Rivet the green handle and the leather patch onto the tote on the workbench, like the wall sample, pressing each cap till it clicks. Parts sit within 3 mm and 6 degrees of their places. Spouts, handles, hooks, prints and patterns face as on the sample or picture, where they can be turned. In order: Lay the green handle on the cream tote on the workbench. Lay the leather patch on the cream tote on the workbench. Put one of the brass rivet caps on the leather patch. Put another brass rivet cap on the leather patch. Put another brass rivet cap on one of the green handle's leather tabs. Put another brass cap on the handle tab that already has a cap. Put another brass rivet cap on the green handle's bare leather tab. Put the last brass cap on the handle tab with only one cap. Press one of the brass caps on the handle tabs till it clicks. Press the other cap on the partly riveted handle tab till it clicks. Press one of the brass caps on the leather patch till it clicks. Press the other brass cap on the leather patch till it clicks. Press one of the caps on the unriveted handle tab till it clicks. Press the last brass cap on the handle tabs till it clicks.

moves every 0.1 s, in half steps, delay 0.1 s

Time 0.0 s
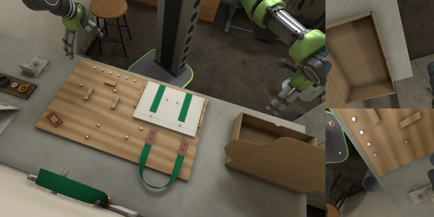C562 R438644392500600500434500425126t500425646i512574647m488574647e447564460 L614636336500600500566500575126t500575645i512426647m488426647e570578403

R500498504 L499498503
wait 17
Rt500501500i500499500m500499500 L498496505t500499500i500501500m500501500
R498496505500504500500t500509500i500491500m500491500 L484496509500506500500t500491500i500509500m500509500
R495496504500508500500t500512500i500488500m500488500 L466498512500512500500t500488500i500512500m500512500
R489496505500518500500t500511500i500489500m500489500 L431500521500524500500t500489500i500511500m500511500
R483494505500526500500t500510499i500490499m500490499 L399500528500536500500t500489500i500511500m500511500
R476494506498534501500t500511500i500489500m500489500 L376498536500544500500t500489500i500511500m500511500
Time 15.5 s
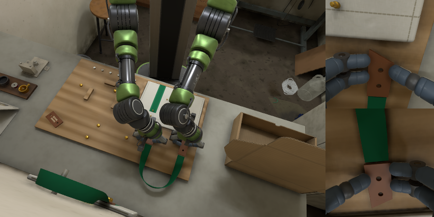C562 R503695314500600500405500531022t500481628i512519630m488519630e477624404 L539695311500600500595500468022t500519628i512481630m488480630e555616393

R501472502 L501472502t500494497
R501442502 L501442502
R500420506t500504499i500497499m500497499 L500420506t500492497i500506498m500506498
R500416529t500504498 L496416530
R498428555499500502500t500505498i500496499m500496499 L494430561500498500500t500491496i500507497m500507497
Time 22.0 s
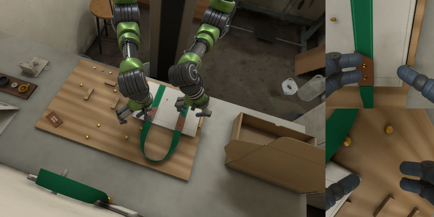C562 R482682331463590478423457453047t500467629i512531631m488532631e477633420 L545682339500600500592500462041t500530630i512472631m488472631e566636424

R462496496491454512500 L526490511501506498500
R459496497491452510500 L527488509500506500500
R459496497492452508500 L527490509500508500500
R460496495490452506500 L526490511500508500500
R459498497490452506500 L526490511500508500500
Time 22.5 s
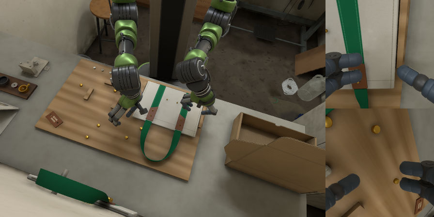C562 R474681329467585460447448433047t500467629i512531631m488532631e474636425 L550680341500600500590500457041t500530630i512472631m488472631e569638427

R459496497491452504500 L528488510500506500500
R457498499493452504500 L528490510500506500500
R457498497493452502500 L528490512498506499500
R457498497495452503500 L526490511498508499500
R459498499496452501500 L526490511
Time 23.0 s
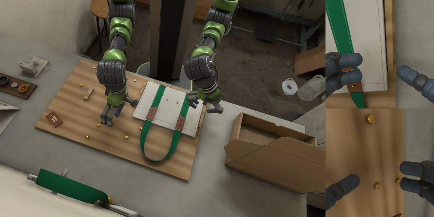C562 R465681328481582446474443422047t500467629i512531631m488532631e471637430 L556678343500600500588500453041t500530630i512472631m488472631e572639430

R459498499498452501500 L527488509501508498500
R459498499498452501500 L527488509
R457498499498450501500 L528488510500508500500
R459498499500454500500 L526490511500506500500
R471498500500466500500 L518494509
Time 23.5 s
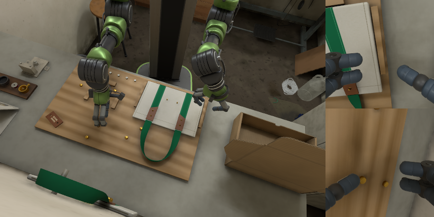C562 R457681327501581441503441419047t500467629i512531631m488532631e467638431 L562676345500600500586500448041t500530630i512472631m488472631e574640434

L509496505
hold
hold
hold
hold
hold
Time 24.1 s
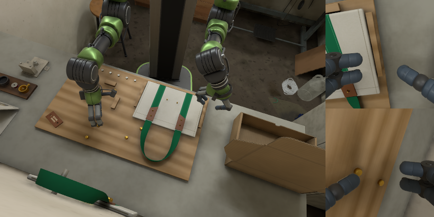C562 R453681327510581442515441421047t500467629i512531631m488532631e465637430 L564675346500600500585500447041t500530630i512472631m488472631e575640435

hold
hold
L500500500
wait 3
R485498502500484500500 L509496505500504500500
R473498501500468500500 L518492509500506500500
R461498500500456500500 L524490511500506500500
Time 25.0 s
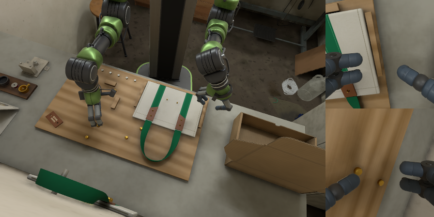C562 R452681327513581442518441421047t500467629i512531631m488532631e465637430 L565675346500600500584500446041t500530630i512472631m488472631e575640435

R457498499500452500500 L526490511500506500500
R457498499499452502500 L526490511500506500500
R457498499499452502500 L528488510500508500500
R459498499499452502500 L528488510500508500500
R459498499501450502500 L528490512500508500500
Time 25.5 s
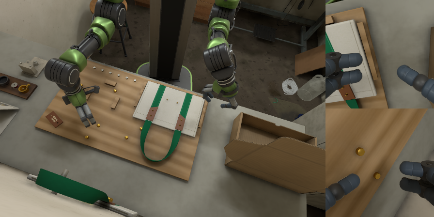C562 R444681326531581450544441432047t500467629i512531631m488532631e460635425 L570673347500600500581500442041t500530630i512472631m488472631e577641438

R459498499503450503500 L528490512500506500500
R458498501503452503500 L528490512500506500500
R460498502505452505500 L527488509500506500500
R460498502504452507500 L527490509500508500500
R462498502504452509500 L526490511
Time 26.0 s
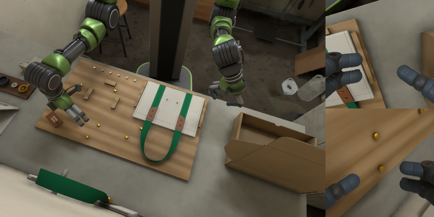C562 R435681326545583466566444451047t500467629i512531631m488532631e454631418 L576671349500600500578500438041t500530630i512472631m488472631e578641441

R462500502504452509500 L528490512500506500500
R462500504503452511500 L528490512500506500500
R462500504505452512500 L528488510498508499500
R464500505505454514500 L528490510498508499500
R464498505502454515500 L528490510500508500500
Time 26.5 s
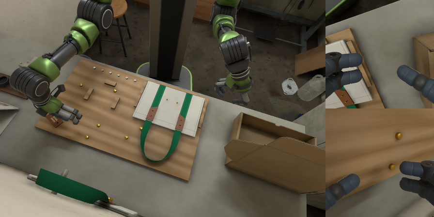C562 R427682327548587486583450476047t500467629i512531631m488532631e450626411 L581669351500600500575500434041t500530630i512472631m488472631e579642443

R465500507502454517500 L526490511500506500500
R465500505502454517500 L526490511500506500500
R467500508499454518500 L527490509500506500500
R467500508499456518500 L527490509500506500500
R466500510497456520500 L525490509500506500500
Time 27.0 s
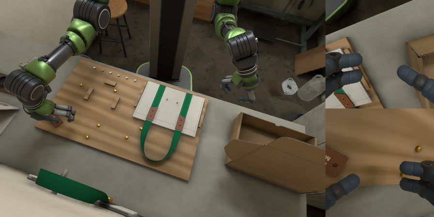C562 R419682328539592502592461505047t500467629i512531631m488532631e448623408 L587667353500600500572500430041t500530630i512472631m488472631e580642446

R466500510497456520500 L522492510500506500500
R468502512494456521500 L520492510500506500500
R470502513492456521500 L518494509
R470502513492456523500 L517494507500504500500
R469502514490458522500 L515494506
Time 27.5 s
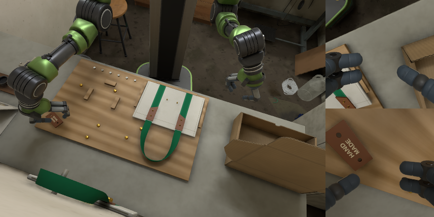C562 R412683330524597509590475536047t500467629i512531631m488532631e449625411 L591665354500600500569500428041t500530630i512472631m488472631e581642447

R469502514488458522500 L513494506500504500500
R469502514486458521500 L511494505
R469500514484460521500 L509496505
R472500513485462519500 L507496504500502500500
R478500511488470515500 L505498503
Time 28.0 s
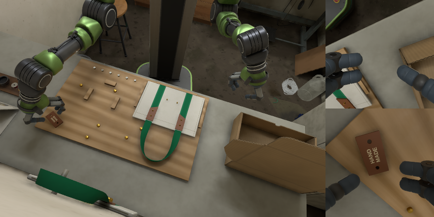C562 R405684333506600505577492564047t500467629i512531631m488532631e451631419 L593664355500600500568500426041t500530630i512472631m488472631e581642448

R485500508491478510500 L506498502
R492500506
hold
hold
hold
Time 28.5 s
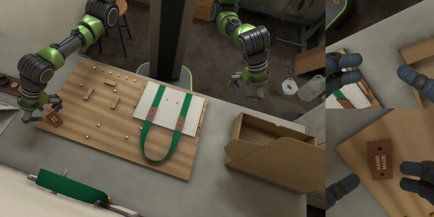C562 R402684334500600500569500573047t500467629i512531631m488532631e453633424 L594664355500600500567500426041t500530630i512472631m488472631e581642448

R501508502
R503518503
R503534503500498500500
R506542502
R504542501
R504536501
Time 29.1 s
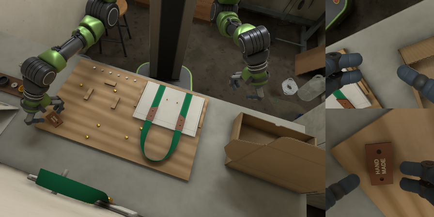C562 R402689334500600500568500573047t500467629i512531631m488532631e453633424 L594664355500600500567500426041t500530630i512472631m488472631e581642448

R502528501
R501522502
R501514502
hold
hold
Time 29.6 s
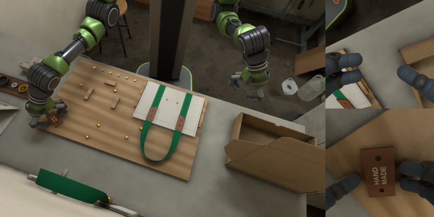C562 R403695334500600500568500573047t500467629i512531631m488532631e453633424 L594664355500600500567500426041t500530630i512472631m488472631e581642448

hold
Rt500505500i500495500m500496500
hold
Rt500505500i500495500m500495500
Rt500505500i500495500m500495500
Rt500505500i500495500m500495500
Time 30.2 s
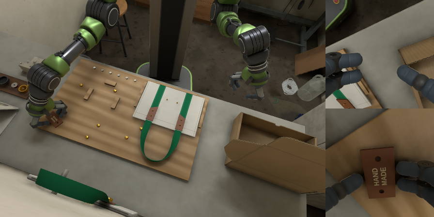C562 R403695334500600500568500573039t500471629i512527631m488528631e453633424 L594664355500600500567500426041t500530630i512472631m488472631e581642448

Rt500505500i500495500m500495500
Rt500505500i500495500m500495500
Rt500501500i500499500m500499500
Rt500503498i500497498m500497498
hold
Rt500504498i500496498m500496498
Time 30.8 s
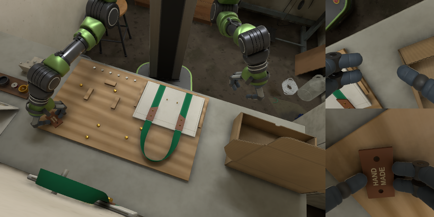C562 R403695334500600500568500573029t500477629i512522631m488523631e453633424 L594664355500600500567500426041t500530630i512472631m488472631e581642448

hold
Rt500503499
Rt500504499i500496499
Rt500505499m500496499
Ri500495499
R499498502
R499486502t500506497i500494498m500494498
R503470503
R521448506499498502500t500508496i500493497m500494497
R549434511499494502500
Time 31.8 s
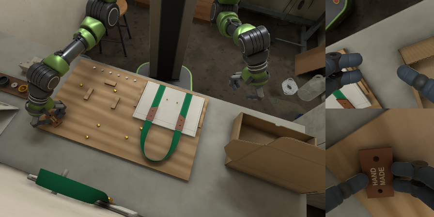C562 R403694334500600500568500573027t500478629i512522630m488522630e453634424 L594664355500600500567500426041t500530630i512472631m488472631e581642448

R584444519500490500500
R612464524500488500500t500510495i500492497m500492497
R630482527500488500500
R637492529500488500500
R639496531502488499500
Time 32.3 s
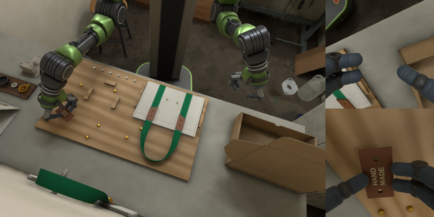C562 R420684337499600500563501578027t500478629i512522630m488522630e461637432 L594664355500600500567500426041t500530630i512472631m488472631e581642448

R639500531502486499500
R637500531501486498500
R637500529500486500500
R637498529500486500500
R637500529500486500500
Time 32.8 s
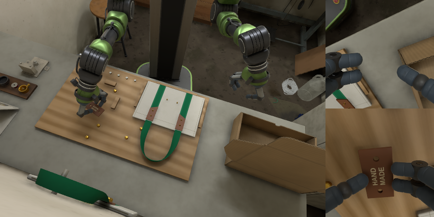C562 R449684343499600500555501583027t500478629i512522631m488522631e469641443 L594664355500600500567500426041t500530630i512472631m488472631e581642448

R637500531501486498500
R637500531501486498500
R637500531502486499500
R637498529501488498500
R637498529500488500500
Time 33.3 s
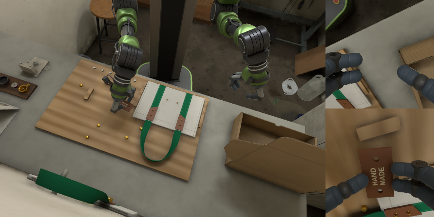C562 R478684349499600500546500589027t500478629i512522631m488522631e472641449 L594664355500600500567500426041t500530630i512472631m488472631e581642448

R637498529500486500500
R637500529502486499500
R635500528501486498500
R631502529501488498500
R623504527500488500500
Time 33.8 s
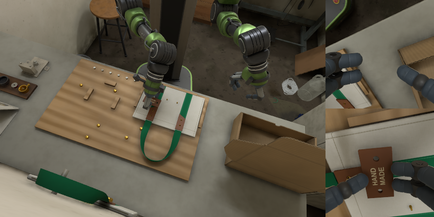C562 R507684355498600500538500593027t500478629i512522631m488522631e477641447 L594664355500600500567500426041t500530630i512472631m488472631e581642448

R598508522500490500500
R566512516
R535508509501496498500
L497498503
hold
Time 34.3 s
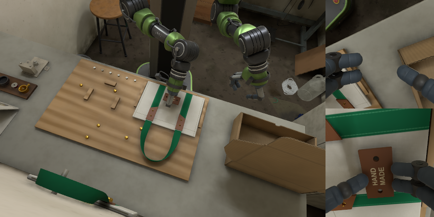C562 R526686359498600500532501595027t500478629i512522631m488522630e482640444 L594664355500600500567500426041t500530630i512472631m488472631e581642448

hold
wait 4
R498500501
hold
hold
R498510501
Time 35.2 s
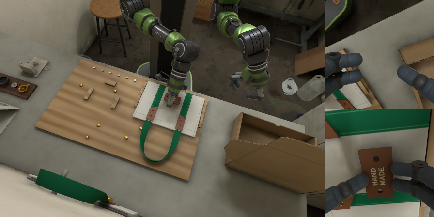C562 R526686359498600500531500595027t500478629i512522631m488522631e482640444 L594664355500600500567500426041t500530630i512472631m488472631e581642448

R495520503
R495524503
R497524503
R499522502
R499520502
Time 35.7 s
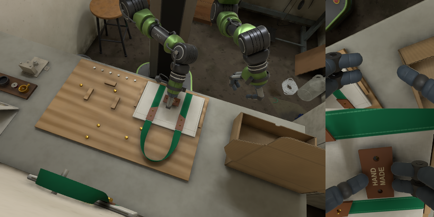C562 R526690359499600500531500595027t500478629i512522631m488522630e481640445 L594664355500600500567500426041t500530630i512472631m488472631e581642448

hold
hold
hold
hold
R498502501502500501500
R499498502504500501500
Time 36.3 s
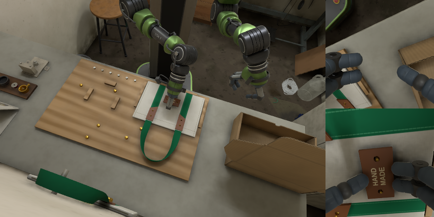C562 R526691359499600500531500595027t500478628i512522630m488522630e481640445 L594664355500600500567500426041t500530630i512472631m488472631e581642448

R499502502
R499508502
hold
R497508503
hold
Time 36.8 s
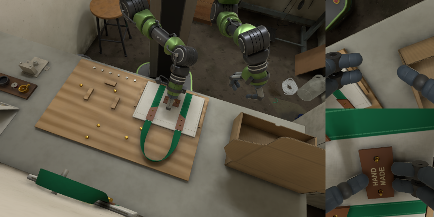C562 R526692359498600502531499595027t500478628i512522631m488522631e482640444 L594664355500600500567500426041t500530630i512472631m488472631e581642448

hold
Rt500505498i500495498m500496498
Rt500501500i500499500m500499500
Rt500498500i500502500m500502500
Rt500497500i500503500m500503500
R499502502t500495500i500505500m500505500
Rt500491501i500508500m500507500
Rt500490502i500506500
hold
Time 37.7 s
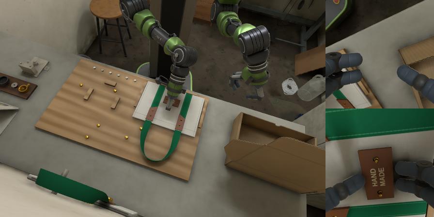C562 R526693359498600502531499595039t500472628i512528631m488528631e482640444 L594664355500600500567500426041t500530630i512472631m488472631e581642448

hold
hold
R498492501
R498478501
R499464502t500500501
R499456502t500501500
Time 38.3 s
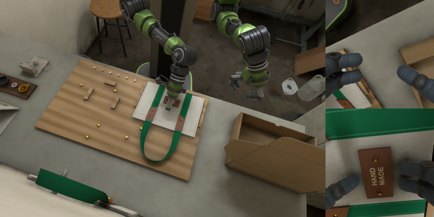C562 R526691359498600502531499595046t500467630i512530631m488530631e482640444 L594664355500600500567500426041t500530630i512472631m488472631e581642448

R499462502t500502500
R499476502
hold
hold
hold
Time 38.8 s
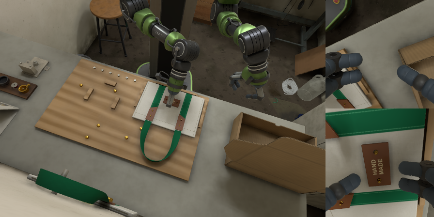C562 R526685359498600502531499595045t500468630i512530631m488530631e482640444 L594664355500600500567500426041t500530630i512472631m488472631e581642448

R488498491t500505500i500495500m500496500
R473498478t500512500i500488500m500488500
R448498453t500503498i500497499m500498499
R427498433498500499500t500503500i500498500m500498500
R411496416t500501500i500499500m500499500
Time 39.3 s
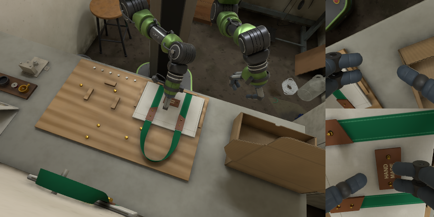C562 R521685354498600502531499595032t500475629i512524631m488524630e482640443 L594664355500600500567500426041t500530630i512472631m488472631e581642448

R400496411t500507498i500495499m500495499
R397496406498500499500t500503500i500497500m500497500
R395496405t500501500i500499500m500499500
R395496405496500499500t500503499i500497499m500497499
R397496406t500502500i500497500m500497500
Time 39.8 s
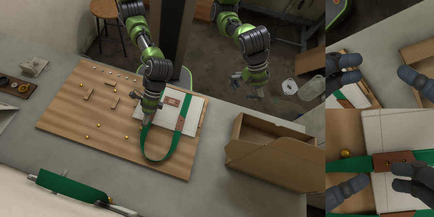C562 R501685334499600502531499595026t500479629i512521631m488522630e480638433 L594664355500600500567500426041t500530630i512472631m488472631e581642448

R400500409t500503499i500497499
R407506415496500499500t500500501i500499501
R430516438t500502499i500498499m500498499
R455522461t500499501i500500501m500500501
R480518482
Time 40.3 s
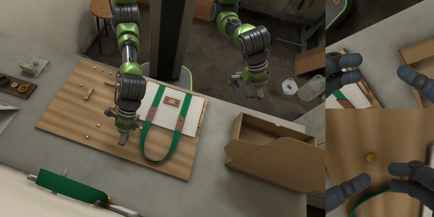C562 R482686317500600500531500595020t500481628i512518630m488518630e476633420 L594664355500600500567500426041t500530630i512472631m488472631e581642448

R493510496
hold
R499500502
hold
hold
R502512501
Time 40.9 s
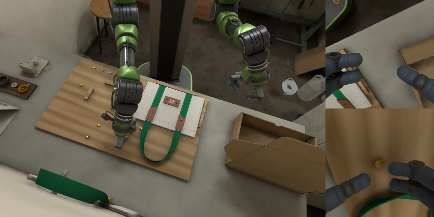C562 R480688315500600500531500595021t500480629i512519631m488519631e476632418 L594664355500600500567500426041t500530630i512472631m488472631e581642448

R502526501
R502536501
R500536500
R500524500
R499512502
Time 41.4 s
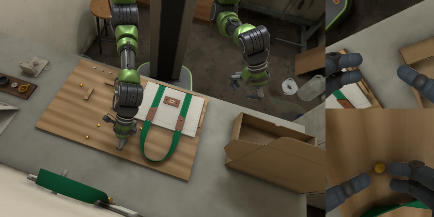C562 R481694315500600500531500595021t500480629i512519631m488519631e476632418 L594664355500600500567500426041t500530630i512472631m488472631e581642448

R499502502500500500500
hold
hold
Rt500504501i500495500m500495500
Rt500505501
Rt500505500i500495500m500494500
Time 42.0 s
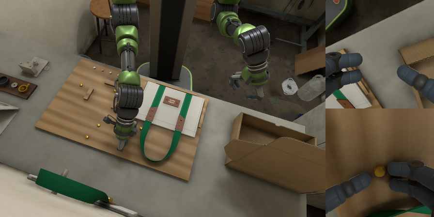C562 R481695315500600500531500595018t500482630i512517631m488517631e476632418 L594664355500600500567500426041t500530630i512472631m488472631e581642448

Rt500506500i500494500m500494500
Rt500506500i500495500m500494500
Rt500505500i500494500m500494500
Rt500501499i500499499m500494499
Rt500501499i500498499m500497499
